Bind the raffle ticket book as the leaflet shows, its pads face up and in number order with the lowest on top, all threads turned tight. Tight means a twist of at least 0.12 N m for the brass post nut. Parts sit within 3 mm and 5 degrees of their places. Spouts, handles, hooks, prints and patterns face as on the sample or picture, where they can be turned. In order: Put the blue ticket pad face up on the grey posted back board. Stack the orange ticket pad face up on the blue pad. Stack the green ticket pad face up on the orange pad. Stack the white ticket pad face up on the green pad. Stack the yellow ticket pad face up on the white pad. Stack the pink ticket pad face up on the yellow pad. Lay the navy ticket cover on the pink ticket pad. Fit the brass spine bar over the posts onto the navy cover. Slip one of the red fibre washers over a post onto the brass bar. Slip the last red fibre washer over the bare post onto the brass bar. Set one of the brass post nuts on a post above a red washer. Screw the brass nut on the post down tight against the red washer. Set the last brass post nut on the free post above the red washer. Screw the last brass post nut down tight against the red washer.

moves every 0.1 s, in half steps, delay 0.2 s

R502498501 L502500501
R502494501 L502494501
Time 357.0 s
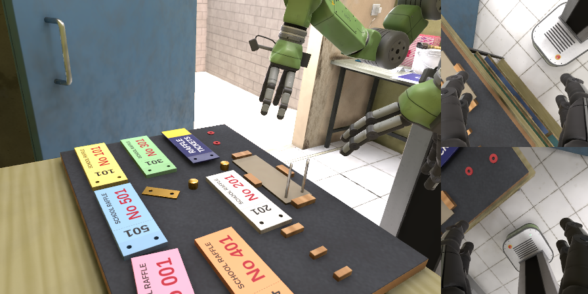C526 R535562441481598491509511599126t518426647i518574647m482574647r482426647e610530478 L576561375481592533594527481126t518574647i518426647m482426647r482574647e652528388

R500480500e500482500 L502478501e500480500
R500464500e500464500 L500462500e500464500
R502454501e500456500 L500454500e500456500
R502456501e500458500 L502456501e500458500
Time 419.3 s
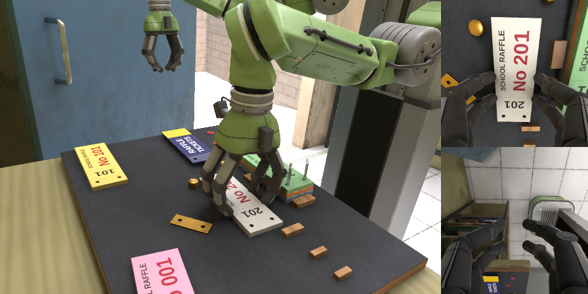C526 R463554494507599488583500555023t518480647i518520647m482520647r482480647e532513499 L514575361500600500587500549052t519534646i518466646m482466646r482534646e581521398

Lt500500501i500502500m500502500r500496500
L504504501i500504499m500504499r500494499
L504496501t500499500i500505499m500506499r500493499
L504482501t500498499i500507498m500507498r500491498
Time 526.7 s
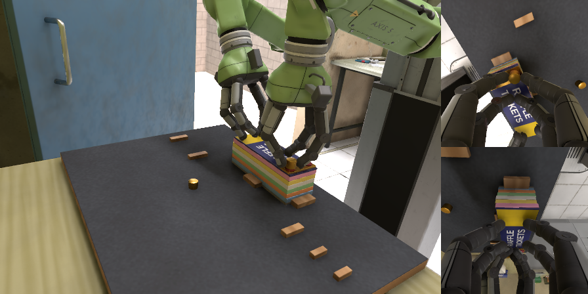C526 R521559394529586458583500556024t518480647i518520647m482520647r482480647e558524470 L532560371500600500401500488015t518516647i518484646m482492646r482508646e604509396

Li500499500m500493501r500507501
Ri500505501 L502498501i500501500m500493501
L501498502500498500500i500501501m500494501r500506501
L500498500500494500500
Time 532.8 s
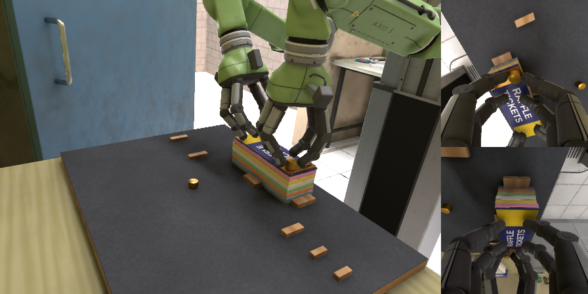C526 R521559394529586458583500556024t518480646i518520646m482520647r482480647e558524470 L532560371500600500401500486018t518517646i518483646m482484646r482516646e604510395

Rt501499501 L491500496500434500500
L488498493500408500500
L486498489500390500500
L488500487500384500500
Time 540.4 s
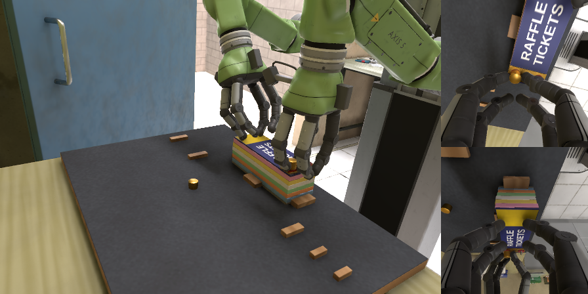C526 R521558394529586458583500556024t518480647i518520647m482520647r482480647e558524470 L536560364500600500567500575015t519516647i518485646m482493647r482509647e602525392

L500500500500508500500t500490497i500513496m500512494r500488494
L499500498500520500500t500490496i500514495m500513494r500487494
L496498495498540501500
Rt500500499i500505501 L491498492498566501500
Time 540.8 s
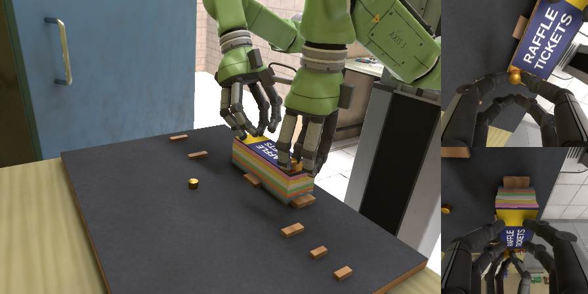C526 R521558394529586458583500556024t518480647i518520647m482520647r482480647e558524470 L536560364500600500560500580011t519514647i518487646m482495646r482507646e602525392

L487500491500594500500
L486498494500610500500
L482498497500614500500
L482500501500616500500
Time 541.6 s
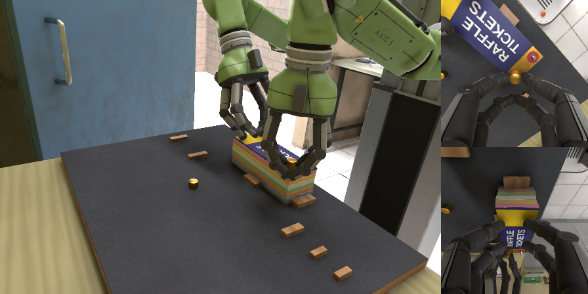C526 R521559394529586458583500556024t518480646i518520646m482520647r482480647e558524470 L531560363500600500592500461010t519514646i518487646m482495646r482507646e599519391

L492498517500614500500
L497498518498614501500
Ri500504502 L499500519500616500500
L503498518500616500500
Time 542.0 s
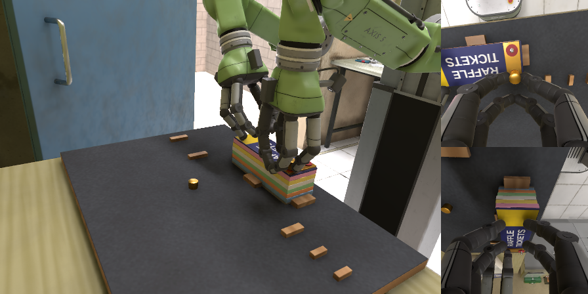C526 R521559394528586458583500556024t518480647i518520646m482520647r482480647e559524470 L528560365500600500530500405010t519514646i518487646m482495646r482507646e598516392

L509498516500616500500
L511498516500616500500
L514498513500616500500t500492497i500514494
L515498508500606500500t500495498i500508497m500507497r500493497
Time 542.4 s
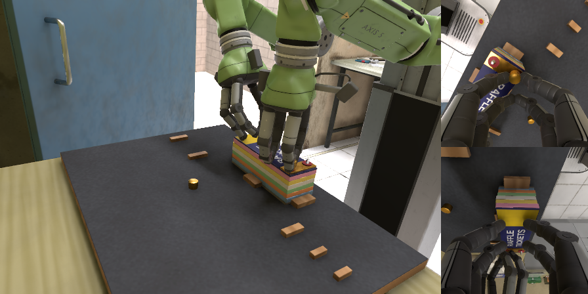C526 R521559394528586457583500556024t518480647i518520646m482520647r482480647e559524470 L529560369500600500447500415010t519514646i518487646m482495646r482507646e600513394

L512500505500586500500t500499500i500501500m500501500r500499500
L509500504500560500500t500501500i500499500m500499500r500501500
L504500501500528500500t500502500i500499500m500498500r500502500
Lt500502499i500498499m500498499r500502499e507466502
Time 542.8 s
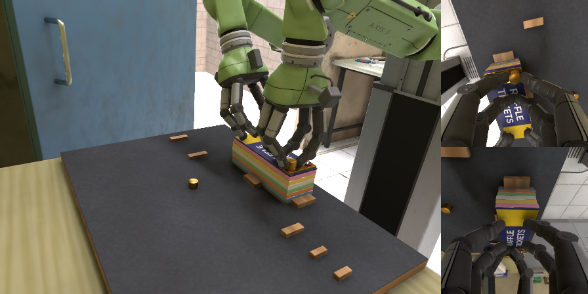C526 R521559394528586458583500556024t518480647i518520646m482520647r482480647e558524470 L532560371500600500403500475011t519514646i518486647m482495646r482507646e603510395

L501500502500500500500t500503500m500497500r500503500
Li500497500m500497500r500503500
Lt500500501i500498500
Lt500499500i500499500m500493500r500506500
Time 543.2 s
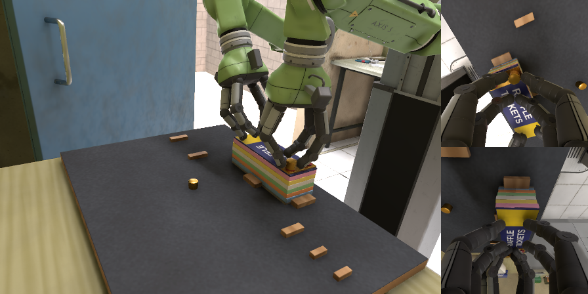C526 R521559394528586458583500556024t518480647i518520646m482520647r482480647e558524470 L532560371500600500401500488017t519516646i518484646m482493646r482509646e604508396

L500498500500498500500t500499500m500492500
L500498500500496500500i500501500
Rt500499500 L500498500500492500500
L498498501500480500500t500501500r500502500
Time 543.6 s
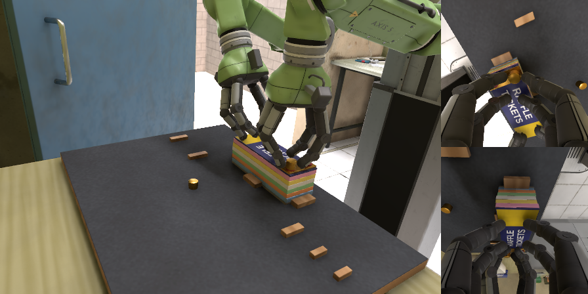C526 R521559394528586458583500556024t518480647i518520646m482520647r482480647e558524470 L532560371500600500401500487018t519517646i518482646m482487646r482514646e604508396

L496498499500460500500
L493500496500436500500
Ri500504503 L487500491500410500500
L486500489500394500500
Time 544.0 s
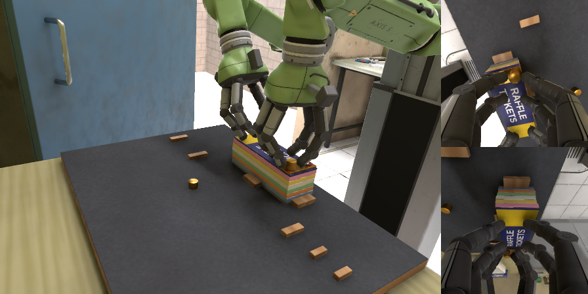C526 R521559394529586458583500556024t518480647i518520646m482520647r482480647e558524470 L531560371500600500404500471018t519517647i518483646m482483646r482517646e604508395

L490500488500388500500
Ri500505502 L494500485500386500500
Rt500501500 L495498483500386500500
L499498482500388500500t500495500i500504500m500504500r500496500
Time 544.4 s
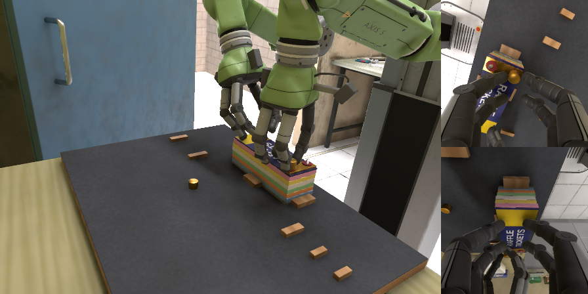C526 R521559394529586458583500556024t518479647i518520647m482520647r482480647e558524470 L529560369500600500449500414018t519517647i518483646m482483646r482517646e600512394

L503500482500388500500
L508500485500388500500i500505500
L511498486500388500500t499500500i500499500m500504501r500496501
L511500488500396500500i500499500m500504501r500496501
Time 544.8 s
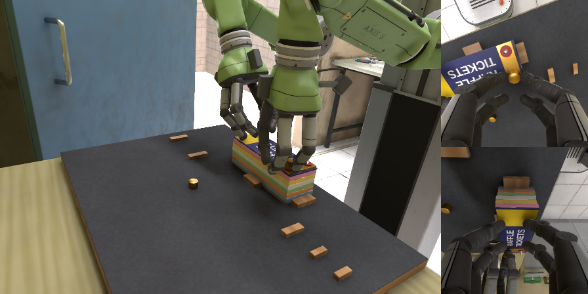C526 R521559394529586458583500556024t518480647i518520647m482520647r482480647e558524470 L528560365500600500530500405014t519514647i518484647m482485646r482515646e598515392

L510500491500416500500m500504500r500496500
L509500495500444500500m500506500r500494500
Lm500506500r500494500
L502500501500498500500m500506500r500495500
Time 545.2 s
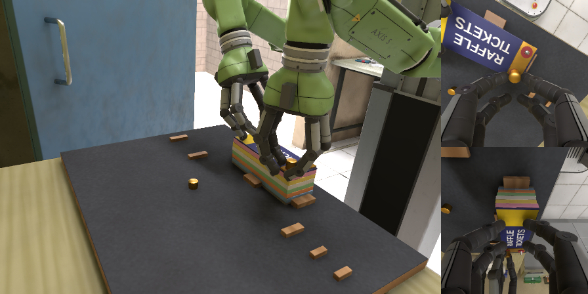C526 R521559394529586458583500556024t518480647i518520647m482520647r482480647e558524470 L530560362500600500587500451015t518515647i518484647m482489647r482511647e598519391

L501500502500508500500t501497499i500503499m500503499r500498499
L497500503500520500500t501493498i500509497m500508496r500493496
L495500504500540500500t501490496i500514494m500512493r500488493
L492500507500566500500t500489496i500514494m500513493r500487493
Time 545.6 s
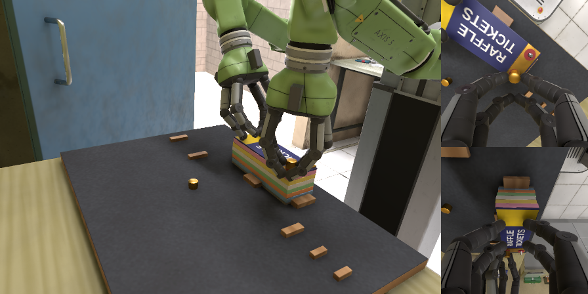C526 R521559394529586458583500556024t518480647i518520647m482520647r482480647e558524470 L531560362500600500591500458014t518515647i518484647m482494648r482507647e599520391

Rt501500500 L489498512498590501500i500514495
L490498515498606501500
L495498518500612500500
Rt500499500i500505501 L497498520500614500500
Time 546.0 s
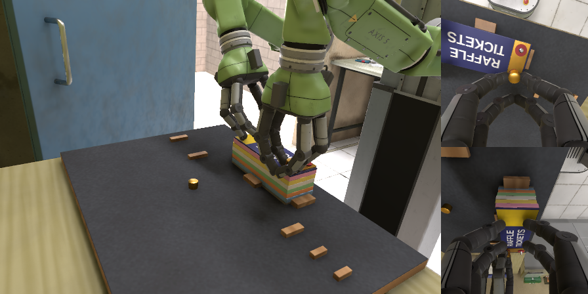C526 R521559394529586458583500556024t518480647i518520647m482520647r482480647e558524470 L529560364500600500563500422010t519513646i518486646m482495646r482506646e598518391

L502500520500614500500
L506500519500612500500
L509500516500612500500
L513500515500612500500
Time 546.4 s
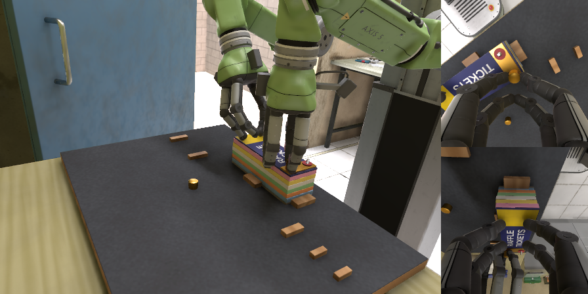C526 R521559394529586458583500556024t519481646i518520646m482520647r482480647e558524470 L528560367500600500483500401011t519513647i518486647m482495646r482506646e599514393

L516500512500612500500
L517500508500604500500t500495498i500508497m500507497r500493497
Ri500504502 L514498504500584500500t500499500i500501500m500501500r500499500
L509498504500558500500t500501500i500499500m500499500r500501500
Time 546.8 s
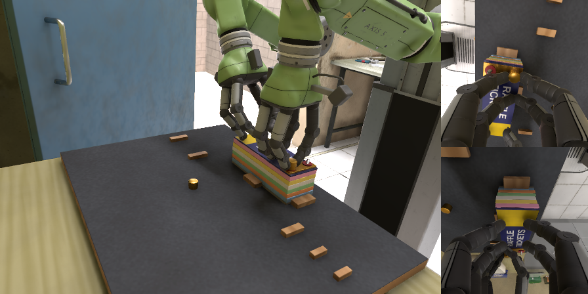C526 R521559394529586458583500556024t518480646i518520646m482520647r482480647e559524470 L530560371500600500416500446010t519513646i518486647m482495646r482506646e602512395

L505500503500528500500t500502500i500498500m500498500r500501500
Ri500504503 Lt500502499i500498499m500498499r500502499
L500500500t500502500i500498500m500498500r500503500
Rt500499501 Lt499504500i500496500m500492500r500508500
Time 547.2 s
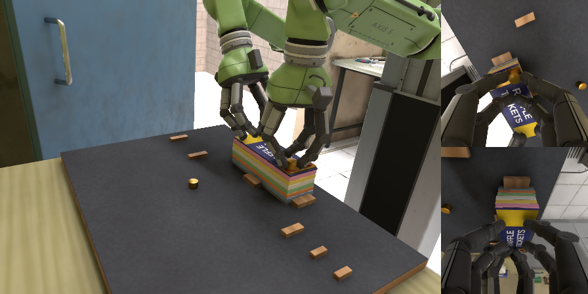C526 R521559394529586458583500556024t518480646i518520646m482520647r482480647e558524470 L532560371500600500401500488014t519515647i518484647m482493647r482508646e604510395

Rt500499501 Lt499503500m500491500
L500500500500498500500t499501500i500499500m500492500r500506500
L500498500500486500500t500499500i500502500r500504501
L498498499500472500500
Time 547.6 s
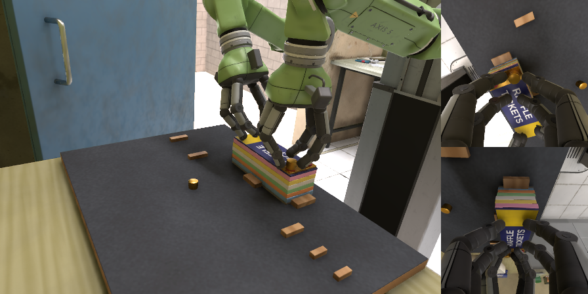C526 R521559394529586458583500556024t518480647i518520647m482520647r482480647e558524470 L532560371500600500401500488021t518518647i518481647m482487646r482513646e604510395

Ri500505502 L493498498500456500500
Rt500499500 L493498496500444500500
L493498496500438500500
L493500496500438500500
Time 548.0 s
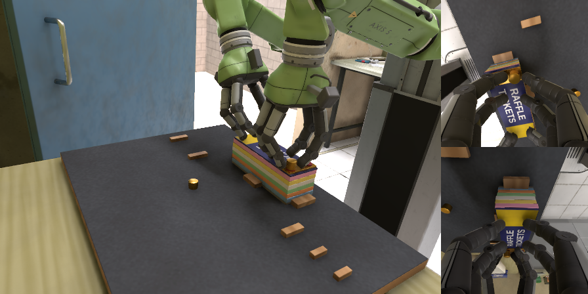C526 R521559394529586458583500556024t518480647i518520647m482520647r482480647e558524470 L531560371500600500405500469018t518517647i518483647m482483646r482517647e603511395

L492500494500438500500
L494500493500440500500t500498500i500503500m500502500r500497500
L496498493498448501500t500495500i500505500m500504500r500494500
L499500496500462500500t500495500i500506500
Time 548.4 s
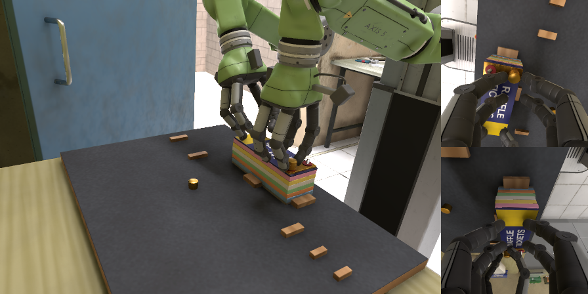C526 R521559394529586458583500556024t518480647i518520647m482520647r482480647e558524470 L529560370500600500429500429018t518517647i518483647m482483646r482517647e601513394

L499500498500480500500t500495500i500501500m500504501r500494500
Lt500500499i500500499m500504500r500494499
L500500500500502500500t500500499m500505500r500494500
L501500502500504500500m500506500r500494500
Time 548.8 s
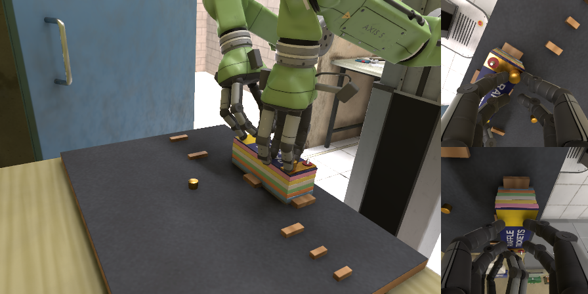C526 R521559394529586458583500556024t518480647i518520647m482520647r482480647e558524470 L529560369500600500452500412013t518514647i518485648m482487647r482512647e600514394

Ri500506501 L502500501500504500500m500505500
L502500501500504500500m500505500
Lt500493497i500511496m500510495r500489494
Rt500499500i500505502 L500500500500504500500t500484493i500523490m500521488r500478487
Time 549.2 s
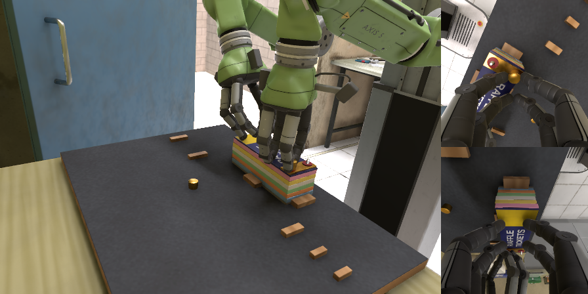C526 R521559394529586458583500556024t518480647i518520647m482520647r482480647e558524470 L529560369500600500451500413014t518515647i518484647m482492647r482506647e600514394

Lt500478489i500532483m500530480r500469479
L501498502500504500500i500531483
L502498501i500531483
Rt500499501 L502498501500504500500
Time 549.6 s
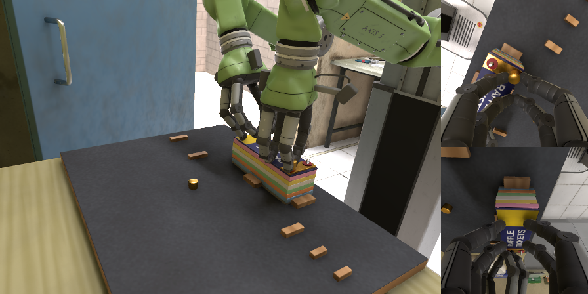C526 R521559394529586458583500556024t518480646i518521646m482520647r482480647e559524470 L529560369500600500449500414009t519512646i518486646m482494646r482504646e600514394

hold
L501498502500504500500
L502498501500512500500
L503498503500522500500
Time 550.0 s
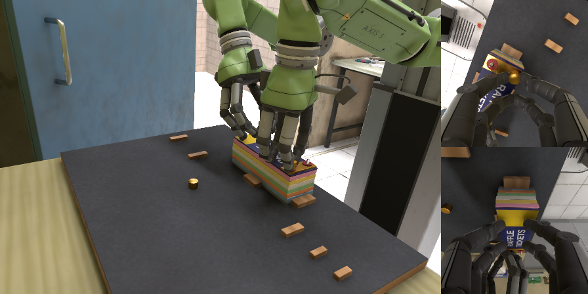C526 R521559394529586458583500556024t518480646i518521646m482520647r482480647e558524470 L529560369500600500447500415009t519512646i518487646m482494646r482504646e600514394

Ri500504503 L504498505500532500500
L506498505500542500500
L506498505498546501500
L507498504498546501500
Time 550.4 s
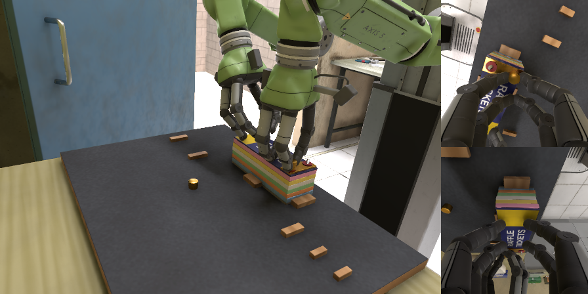C526 R521559394528586458583500556024t518480647i518521646m482520647r482480647e559524470 L529560370500600500435500424009t519512646i518487646m482494646r482504646e600513394

L507498504500546500500
Ri500505502 L507500504500546500500
L507498502500546500500
L509498502500546500500
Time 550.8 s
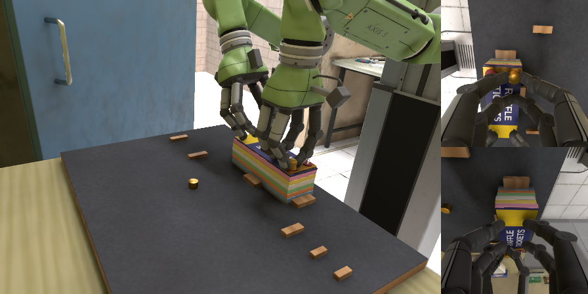C526 R521558394529586458583500556024t518480647i518520647m482520647r482480647e558524470 L530560371500600500413500450009t519512646i518487646m482494646r482504646e602512395

L507500502500538500500
L505500503500528500500
L503498503500516500500t499481491i501528485m500526484r500473483
Rt500499500 Lt499486494i501522490m500520489r500478488
